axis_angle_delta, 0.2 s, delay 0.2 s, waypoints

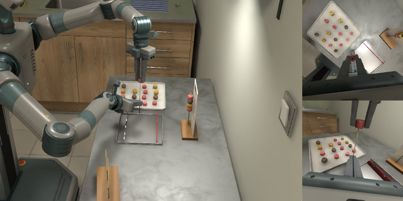R 635 -29 61, 55 72 -44, 80 -60 0, 1. L 639 -24 190, 0 0 -100, 80 -60 0, 21. Base. Camera 695 -1573 1005, 0 86 -51, 100 2 3

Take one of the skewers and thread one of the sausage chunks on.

right position: 0.1 -0.1 -0.2; rotation: -0.26 0.89 -0.37 0.5; gripper: 0.0
left position: 0.0 0.0 -0.9; rotation: -0.96 0.21 -0.18 0.7; gripper: 2.0
base: 0.0 0.1 0.0
